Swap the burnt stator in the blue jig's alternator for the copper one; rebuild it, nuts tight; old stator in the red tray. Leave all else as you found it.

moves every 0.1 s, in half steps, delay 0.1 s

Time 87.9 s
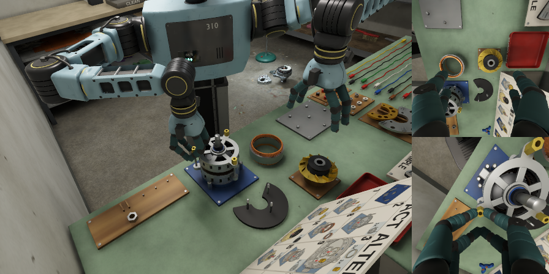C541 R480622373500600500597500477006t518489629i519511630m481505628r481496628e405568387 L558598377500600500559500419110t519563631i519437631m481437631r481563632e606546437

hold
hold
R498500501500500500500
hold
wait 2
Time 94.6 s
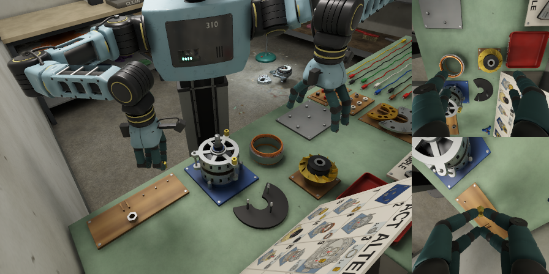C541 R456618358500600500479500402006t519490628i519512630m481504629r481495629e388569396 L558598377500600500559500419110t519563631i519437631m481437631r481563632e606546437

R436616476498624501500
R452620484498594501500
R468612492498560501500
R485592497498530501500e501524502
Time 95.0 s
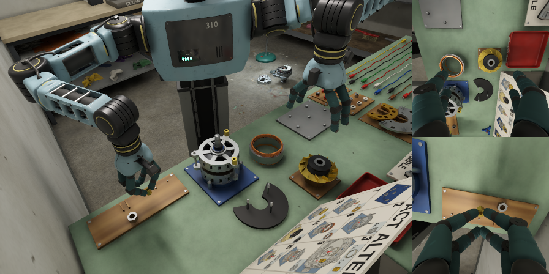C541 R447636354500600501425500434006t519490628i519512630m481504629r481495629e385575399 L558598377500600500559500419110t519563631i519437631m481437631r481563632e606546437

R494568499t500524485i500460468m500464468r500536469e504520499
R498542501t500509496i500484492m500485492r500515492e505508496
R500520503t500499500i500501500m500501500r500499500e502504499
Rt500497500i500503500m500503500r500497500e502502499
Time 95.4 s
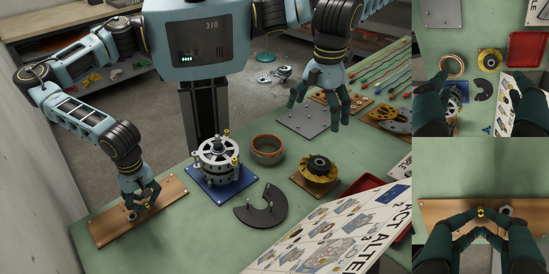C541 R446647354500600500419500441007t519489629i519513630m481505629r481494629e385577399 L558598377500600500559500419110t519563631i519437631m481437631r481563632e606547437

Rt500497500i500503500m500503500r500497500
hold
Rt500499500
Rt500499501m500507501r500493501
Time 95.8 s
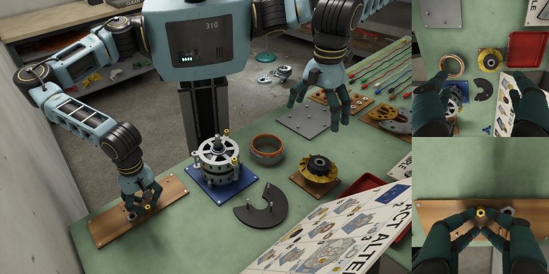C541 R446647354500600500419500441014t519486629i519516630m481508629r481491629e385577399 L558598377500600500559500419110t519563631i519437631m481437631r481563632e606547437

Rt500498501i500501500m500509501r500492501
Rt500497502i500502501m500508501r500493501
R500494503m500505501r500495501
R500468503t500498501
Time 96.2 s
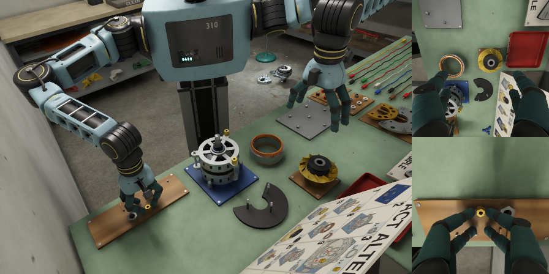C541 R446647354500600500419500441018t519483630i519517630m481516630r481484630e385577399 L558598377500600500559500419110t519563631i519437631m481437631r481563632e606547437

R502436503500504500500
R518406507500524500500i500501500m500501500
R538386514500550500500
R563378520500584500500
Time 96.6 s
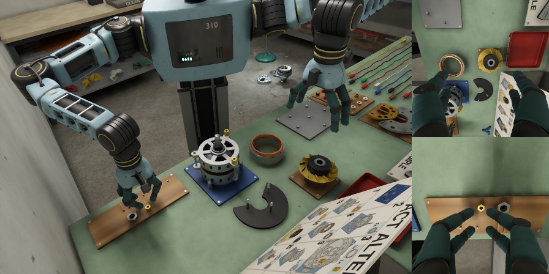C541 R447637354500600500416500446020t519482631i519518631m481518631r481482631e385574398 L558598377500600500559500419110t519563631i519437631m481437631r481563632e606547437

R582376525502608499500
R594380524502624499500
R600390522502632499500e573450454
R600410519500636500500e576456457
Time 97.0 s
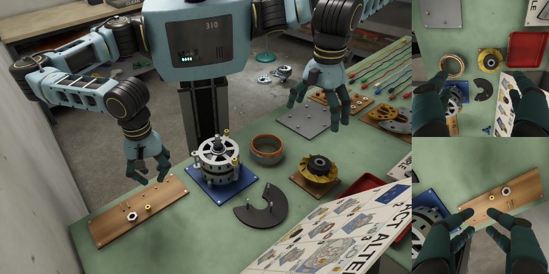C541 R460618357500600500400500501020t519482631i519519631m481518631r481482631e393567392 L558598377500600500559500419110t519563631i519437631m481437631r481563632e606547437

R599436517500636500500e582462460
R595460513500636500500
R593480509500636500500
R590492506502636499500
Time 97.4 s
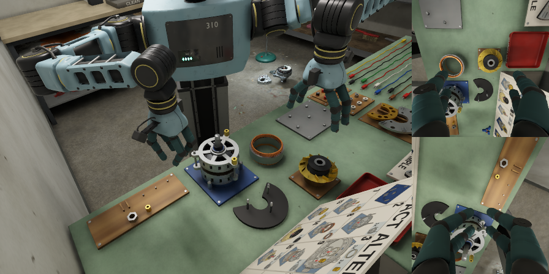C541 R475608360500600500427500568020t519482631i519519631m481518631r481482631e406562386 L558598377500600500559500419110t519563631i519437631m481437631r481563632e606546437

R589498505499636498500
R585500503499636498500
R580500502499636498500
R574500501499636498500
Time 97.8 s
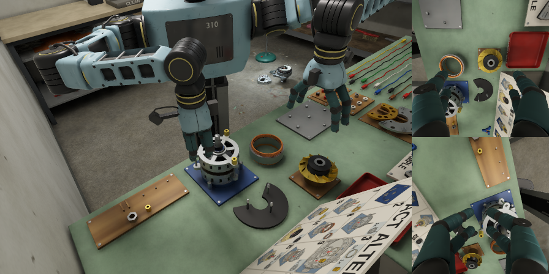C541 R490607360500600500493500600020t519482631i519519631m481518631r481482631e419561383 L558598377500600500559500419110t519563631i519437631m481437631r481563632e606546437

R570500502499636498500
R566500504499636498500
R563500507499634498500
R557500509499624498500
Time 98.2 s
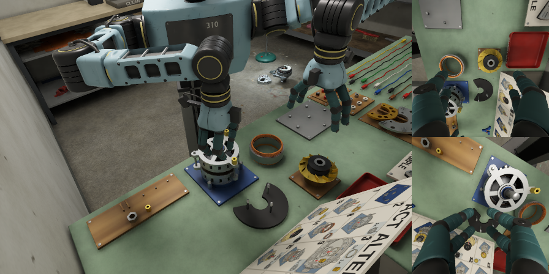C541 R501607360500600500562500578020t519482631i519519631m481518631r481482631e430559383 L558598377500600500559500419110t519563631i519437631m481437631r481563632e606546437

R547498509500610500500
R532498508500578500500
R516498505499546498500
hold
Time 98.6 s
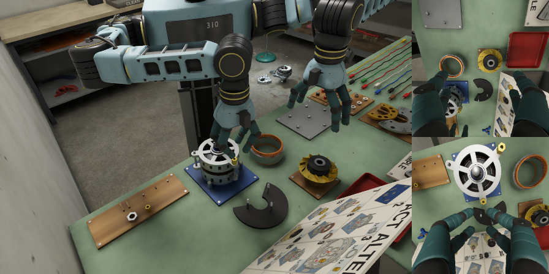C541 R509607361499600500594501533020t519482631i519519631m481518631r481482631e436559383 L558598377500600500559500419110t519563631i519437631m481437631r481563632e606546437

hold
hold
hold
hold
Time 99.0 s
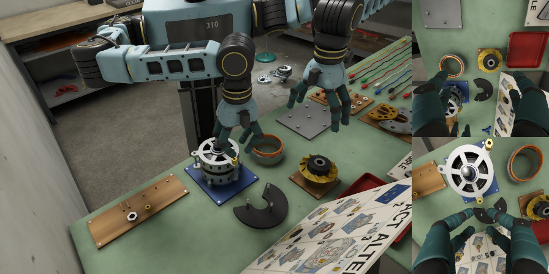C541 R509607361500600500596500528020t519482631i519519631m481518631r481482631e436559383 L558598377500600500559500419110t519563631i519437631m481437631r481563632e606546437

R502526506500462500500
R507550510500430500500
R507568510500424500500
R506570508500442500500
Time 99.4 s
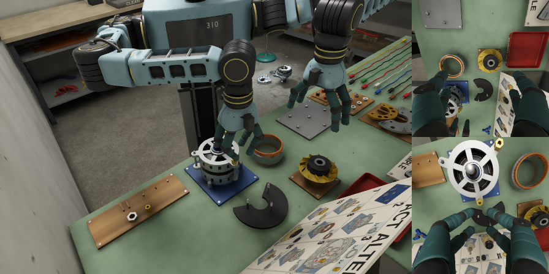C541 R510613362500600500585500552020t519482631i519519631m481518631r481482631e437562383 L558598377500600500559500419110t519563631i519437631m481437631r481563632e606546437

R502562506500466500500
R498550504t500505500i500496500m500495500r500504500
R497534502
Rt500505500i500496500r500504500
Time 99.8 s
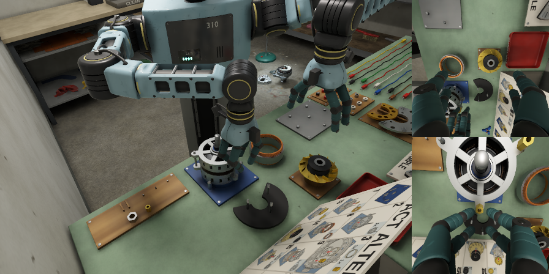C541 R511622362500600500577500564015t519485631i519516631m481515631r481484631e437566383 L558598377500600500559500419110t519563631i519437631m481437631r481563632e606546437

Ri500496500m500495500r500504500
Rt500499500i500496500r500504500
Rt500499500i500496500r500504500
Rt500516493i500479490m500480490r500520490
